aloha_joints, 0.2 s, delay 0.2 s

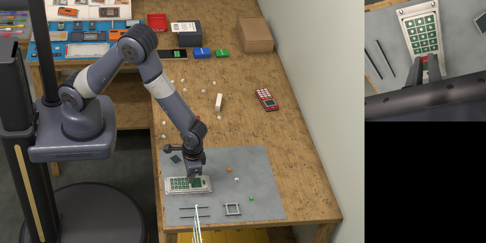R joints 32 45 93 0 41 143, 430 -232 50, 0 1 -100, -8 100 1, 12. Torso joints 535. Base. Camera 223 -1339 1410, 11 71 -70, 99 -11 4
[0.564, 0.790, 1.632, 0.008, 0.721, 2.490, 0.11, 0.535, 0.000, 0.000, 0.000]

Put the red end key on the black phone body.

[0.605, 0.810, 1.629, 0.006, 0.705, 2.538, 0.09, 0.535, 0.000, 0.000, 0.000]
